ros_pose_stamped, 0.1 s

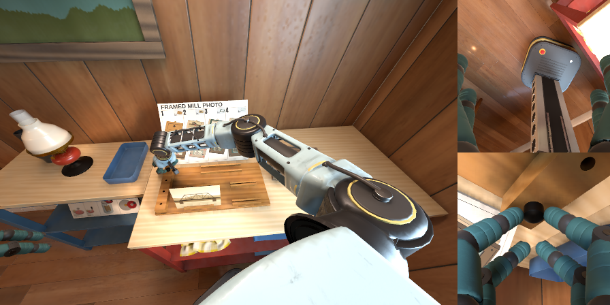R 647 -73 63, 42 6 -91, -16 99 0, 17, tips 19 -16 131, 19 17 131, -19 9 131, -19 -11 131. L 392 280 267, 0 0 -100, 32 -95 0, 112, tips 19 66 131, 19 -66 131, -19 -66 131, -19 66 131. Base. Head -36 46. Camera 117 -46 619, 56 -41 -72, -59 -81 0
right_pose: {position: {x: 0.6471, y: -0.0733, z: 0.0631}, orientation: {x: -0.078, y: 0.973, z: 0.016, w: 0.215}}
right_gripper: {position: 0.0167}
right_thumb: {thumb_x: 0.0185, thumb_y: -0.0162, thumb_z: 0.1311}
right_index: {index_x: 0.0186, index_y: 0.0167, index_z: 0.1308}
right_middle: {middle_x: -0.0186, middle_y: 0.0094, middle_z: 0.1310}
right_ring: {ring_x: -0.0186, ring_y: -0.0111, ring_z: 0.1307}
left_pose: {position: {x: 0.3918, y: 0.2796, z: 0.2672}, orientation: {x: 0.987, y: 0.161, z: 0.000, w: 0.000}}
left_gripper: {position: 0.1117}
left_thumb: {thumb_x: 0.0186, thumb_y: 0.0661, thumb_z: 0.1310}
left_index: {index_x: 0.0186, index_y: -0.0661, index_z: 0.1310}
left_middle: {middle_x: -0.0186, middle_y: -0.0661, middle_z: 0.1310}
left_ring: {ring_x: -0.0186, ring_y: 0.0661, ring_z: 0.1310}
base: {forward: 0.0000, left: 0.0000, turn_left: 0.000}
head: {pan: -0.633, tilt: 0.810}

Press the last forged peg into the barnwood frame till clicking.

right_pose: {position: {x: 0.6476, y: -0.0732, z: 0.0607}, orientation: {x: -0.077, y: 0.973, z: 0.017, w: 0.215}}
right_gripper: {position: 0.0186}
right_thumb: {thumb_x: 0.0185, thumb_y: -0.0173, thumb_z: 0.1312}
right_index: {index_x: 0.0186, index_y: 0.0174, index_z: 0.1311}
right_middle: {middle_x: -0.0186, middle_y: 0.0037, middle_z: 0.1310}
right_ring: {ring_x: -0.0186, ring_y: -0.0065, ring_z: 0.1307}
left_pose: {position: {x: 0.3924, y: 0.2795, z: 0.2671}, orientation: {x: 0.987, y: 0.161, z: 0.000, w: 0.000}}
